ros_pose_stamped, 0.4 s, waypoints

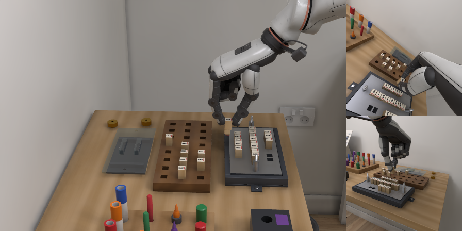R 365 -405 106, 6 -5 -100, 92 -38 7, 1, tips 21 50 176, 23 82 178, 9 62 91, -14 58 80, -31 59 73. Base. Camera 781 586 642, -25 -86 -44, -96 28 -2
pose: {position: {x: 0.3654, y: -0.4052, z: 0.1058}, orientation: {x: 0.829, y: 0.558, z: 0.011, w: 0.037}}
gripper: {position: 0.0008}
thumb: {thumb_x: 0.0214, thumb_y: 0.0501, thumb_z: 0.1764}
index: {index_x: 0.0230, index_y: 0.0821, index_z: 0.1778}
middle: {middle_x: 0.0091, middle_y: 0.0624, middle_z: 0.0909}
ring: {ring_x: -0.0144, ring_y: 0.0585, ring_z: 0.0804}
little: {little_x: -0.0309, little_y: 0.0593, little_z: 0.0729}
base: {forward: 0.0000, left: 0.0000, turn_left: 0.000}

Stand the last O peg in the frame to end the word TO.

pose: {position: {x: 0.2973, y: -0.3487, z: 0.1020}, orientation: {x: 0.827, y: 0.561, z: 0.010, w: 0.027}}
gripper: {position: 0.0003}
thumb: {thumb_x: 0.0222, thumb_y: 0.0611, thumb_z: 0.1727}
index: {index_x: 0.0241, index_y: 0.0716, index_z: 0.1742}
middle: {middle_x: 0.0091, middle_y: 0.0640, middle_z: 0.0893}
ring: {ring_x: -0.0142, ring_y: 0.0610, ring_z: 0.0794}
little: {little_x: -0.0303, little_y: 0.0589, little_z: 0.0730}
base: {forward: 0.0001, left: -0.0001, turn_left: 0.000}
